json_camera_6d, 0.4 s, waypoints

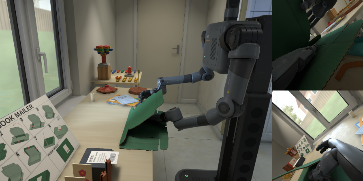R 79 49 1276, -9 37 -92, -100 -2 8, 74, tips 17 1 124, 28 92 125, 6 93 125, -17 91 121. L 90 243 1234, -34 83 44, 79 51 -33, 28, tips 58 -103 74, 33 -143 97, 6 -153 102, -22 -144 98. Base. Camera 1242, 1 -96 -29
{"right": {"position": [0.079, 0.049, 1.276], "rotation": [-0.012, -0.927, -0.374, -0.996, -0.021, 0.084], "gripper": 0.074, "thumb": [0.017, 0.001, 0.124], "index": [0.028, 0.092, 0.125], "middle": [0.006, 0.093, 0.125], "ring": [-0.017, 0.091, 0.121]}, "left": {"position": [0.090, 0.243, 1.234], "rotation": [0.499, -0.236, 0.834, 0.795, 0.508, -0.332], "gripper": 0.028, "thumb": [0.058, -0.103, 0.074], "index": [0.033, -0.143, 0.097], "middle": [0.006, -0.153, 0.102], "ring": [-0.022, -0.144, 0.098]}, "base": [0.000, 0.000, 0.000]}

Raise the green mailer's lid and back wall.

{"right": {"position": [0.085, 0.055, 1.277], "rotation": [0.002, -0.923, -0.385, -0.996, -0.035, 0.079], "gripper": 0.074, "thumb": [0.017, 0.001, 0.124], "index": [0.027, 0.091, 0.125], "middle": [0.006, 0.093, 0.125], "ring": [-0.017, 0.089, 0.121]}, "left": {"position": [0.089, 0.253, 1.234], "rotation": [0.494, -0.237, 0.836, 0.811, 0.472, -0.346], "gripper": 0.014, "thumb": [0.058, -0.103, 0.074], "index": [0.033, -0.139, 0.100], "middle": [0.006, -0.148, 0.107], "ring": [-0.022, -0.141, 0.100]}, "base": [0.000, 0.000, 0.000]}
